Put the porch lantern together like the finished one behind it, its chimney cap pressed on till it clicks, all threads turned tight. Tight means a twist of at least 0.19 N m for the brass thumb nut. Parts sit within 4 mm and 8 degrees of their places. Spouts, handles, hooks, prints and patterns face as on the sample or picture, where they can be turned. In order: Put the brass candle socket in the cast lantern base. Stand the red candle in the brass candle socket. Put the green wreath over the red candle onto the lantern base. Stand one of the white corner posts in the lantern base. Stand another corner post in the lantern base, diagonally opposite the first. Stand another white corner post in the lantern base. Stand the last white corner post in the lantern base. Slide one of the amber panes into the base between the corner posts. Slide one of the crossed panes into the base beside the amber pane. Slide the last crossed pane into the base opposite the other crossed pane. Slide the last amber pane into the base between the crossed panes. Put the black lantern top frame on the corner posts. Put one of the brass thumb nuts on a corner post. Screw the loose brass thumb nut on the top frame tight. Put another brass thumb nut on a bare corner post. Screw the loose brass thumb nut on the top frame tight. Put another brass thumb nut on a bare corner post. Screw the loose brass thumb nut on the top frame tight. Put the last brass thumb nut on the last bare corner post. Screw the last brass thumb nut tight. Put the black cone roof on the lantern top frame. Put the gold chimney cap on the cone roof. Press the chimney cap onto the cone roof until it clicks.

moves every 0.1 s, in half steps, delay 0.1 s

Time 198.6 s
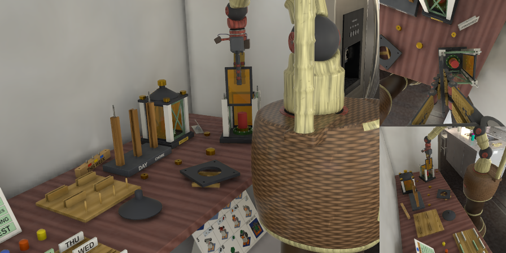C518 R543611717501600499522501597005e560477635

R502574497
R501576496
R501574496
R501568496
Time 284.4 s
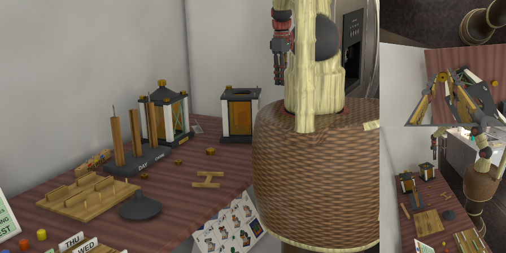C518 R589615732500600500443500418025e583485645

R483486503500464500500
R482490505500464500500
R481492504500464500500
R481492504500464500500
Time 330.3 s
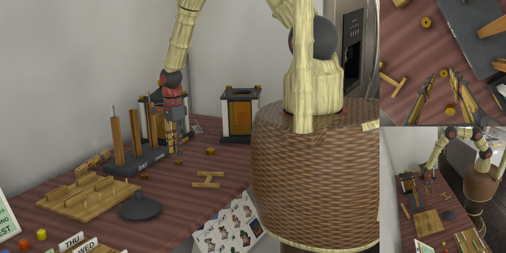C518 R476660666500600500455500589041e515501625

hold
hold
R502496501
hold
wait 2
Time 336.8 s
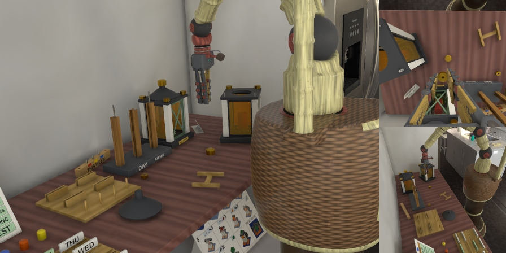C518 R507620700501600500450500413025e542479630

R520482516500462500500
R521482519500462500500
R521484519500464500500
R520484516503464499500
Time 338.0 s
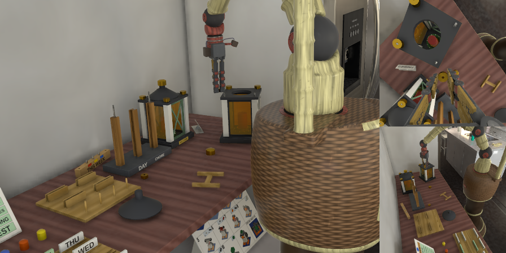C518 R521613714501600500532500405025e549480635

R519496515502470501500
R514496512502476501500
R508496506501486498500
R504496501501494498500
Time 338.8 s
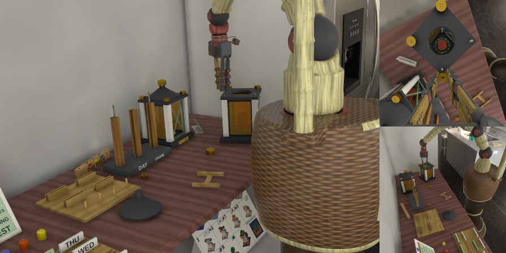C518 R525613719501600500555500417025e551481637

hold
hold
R499496494
hold
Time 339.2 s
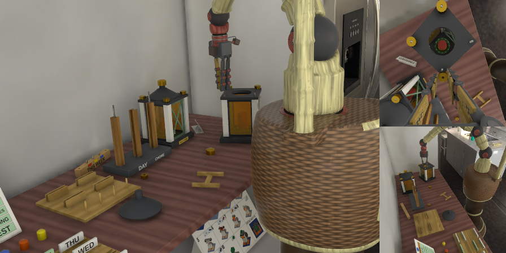C518 R525613719501600500555500417025e551481637

R499496494
hold
hold
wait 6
R506498502
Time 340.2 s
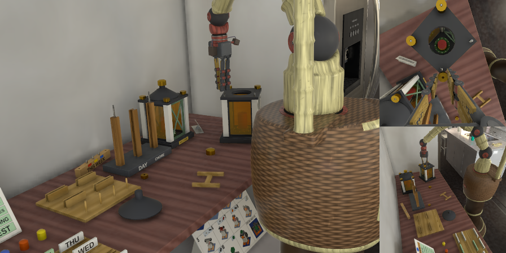C518 R525613718501600500555500417025e551481637

R510502507
R510506507
R507508505
R503506502
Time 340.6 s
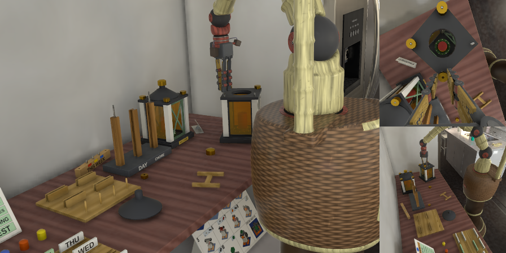C518 R527615720501600500555499417025e552483638

R501504498
R501502496
R501502496
R501504496
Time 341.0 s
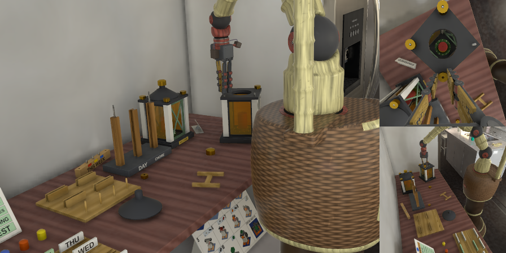C518 R527617720501600500555499417025e552484639

R499504497
hold
hold
R501496496
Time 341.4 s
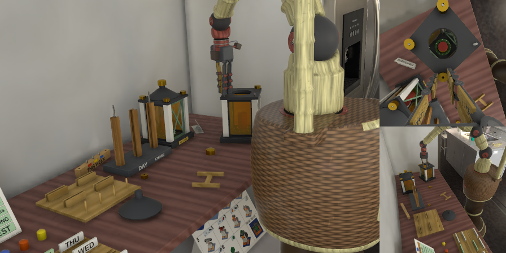C518 R527618721501600500555499417025e551485640

hold
hold
R499498497
R499502497
R499506497
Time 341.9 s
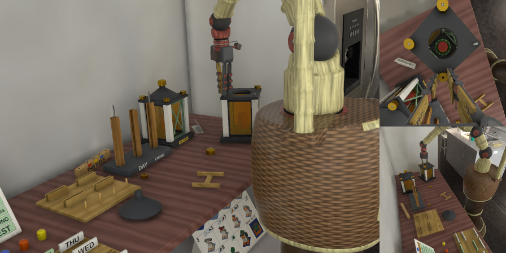C518 R527619720501600500555499417025e551485640

R501504496500508500500
R501500496501544503500
R501500496502584501500
R501500496500602500500
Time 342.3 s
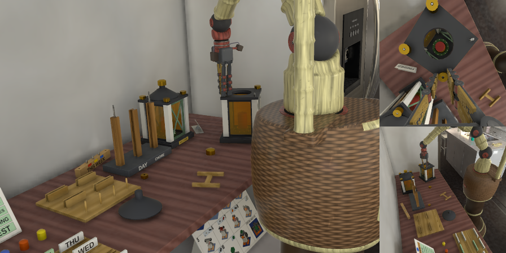C518 R527620721500600500536500407025e551485640

R499500494500606500500
R499500494499608502500
R499500494499608502500
R499500494500608500500
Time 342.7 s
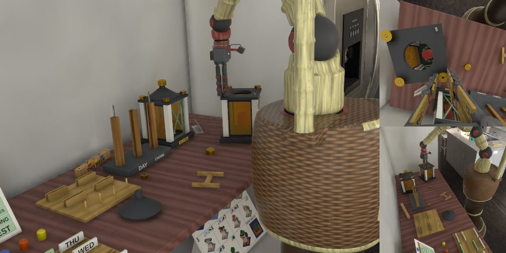C518 R527620721500600500459500409025e551485640

R499500494500606500500
R497500493501606503500
R497500493501608503500
R497500493499608502500
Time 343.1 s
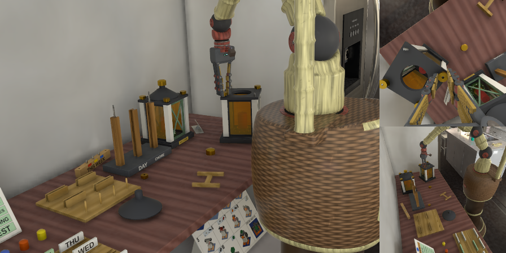C518 R527620721500600500406500465025e551485640

R497500493499606502500
R495500494499606502500
R495500494499608502500
R495500494502608501500
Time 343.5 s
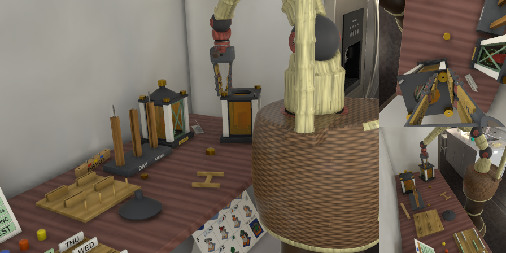C518 R527620721501600500410501543025e551486640

R495500494502608501500
R495500497501606503500
R495500497501606503500
R495500497501608503500
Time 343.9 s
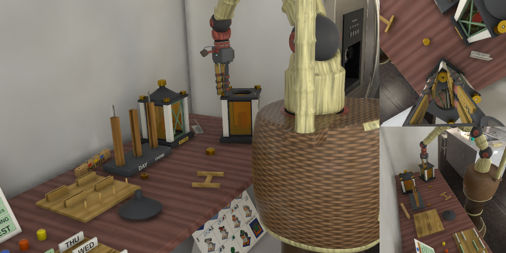C518 R527620720501600500467501594025e551486640

R495500497501608503500
R495500497502606501500
R495500497502606501500
R496500499502608501500
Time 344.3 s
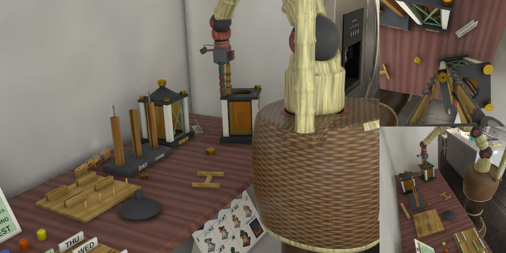C518 R527620720501600499544500590025e551486641

R497500498502600501500
R497500498502562501500
R497500498502524501500
hold
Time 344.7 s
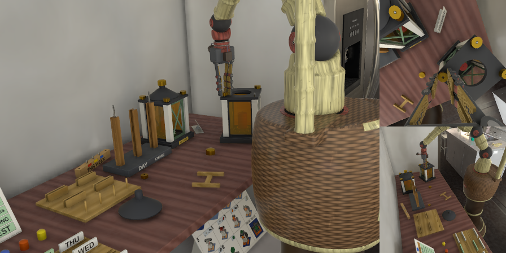C518 R527620720501600499586500551025e551486641

hold
R497500498502500501510
R497500498502500501509
hold
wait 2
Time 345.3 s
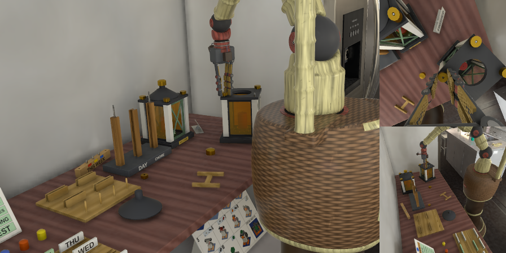C518 R527620720501600500586500550028e551486641

hold
R503494495500492500500
R503492495500454500500
R502494497500412500500
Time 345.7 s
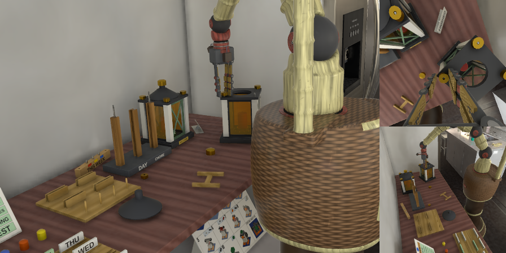C518 R527620720501600500583500556034e551486641

R499496497500392500500
R499496497500390500500
R499496497500390500500
R502496497500388500500
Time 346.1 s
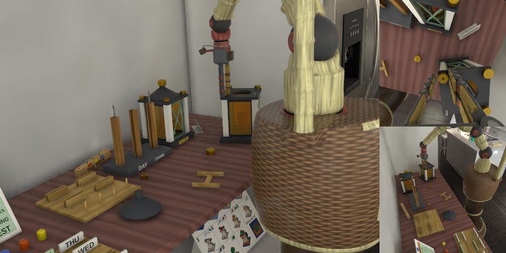C518 R527620720501600500519500598034e551486640

R502496497500388500500
R501494496500390500500
R501494496500390500500
R499496497500388500500
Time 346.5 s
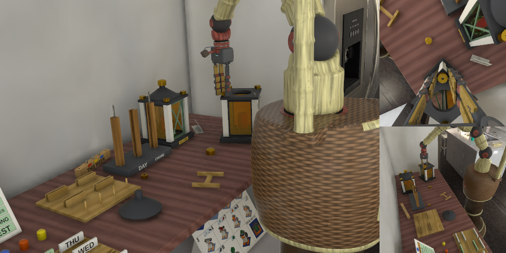C518 R527620720500600500440501580034e551485640

R499496497500388500500
R501496496500390500500
R502496497500390500500
R502496497500388500500
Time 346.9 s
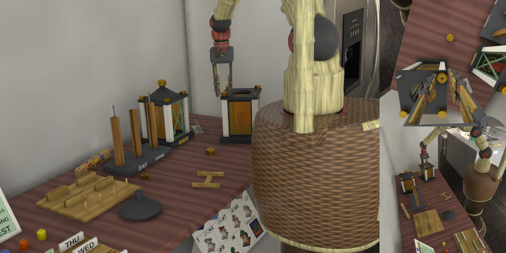C518 R527620720500600500400500509034e551485640

R499496497500388500500
R499496497500390500500
R501496496500390500500
R501494496500388500500
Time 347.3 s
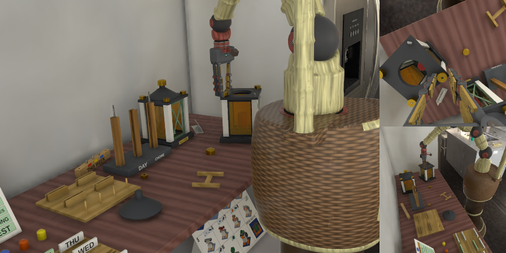C518 R527620720500600499426500433034e551486640

R502494497500388500500
R501496498502390501500
R499496497502390501500
R501496496501388498500
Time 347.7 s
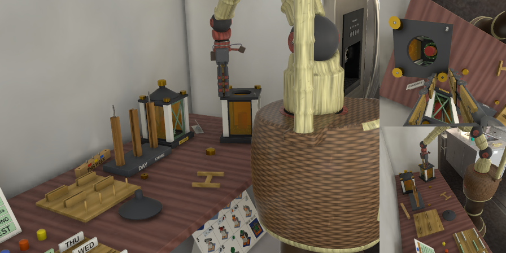C518 R527620720500600500500500400034e552485640

R501496496501388498500
R501496496500390500500
R499494497500390500500
R501494498500390500500
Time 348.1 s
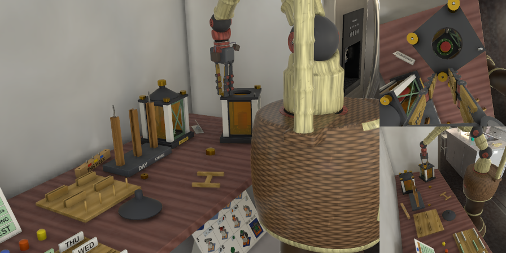C518 R527620720500600500574499433034e551485640

R501496496500388500500
R501496496500396500500
R501496496500436500500
R501496496502478501500
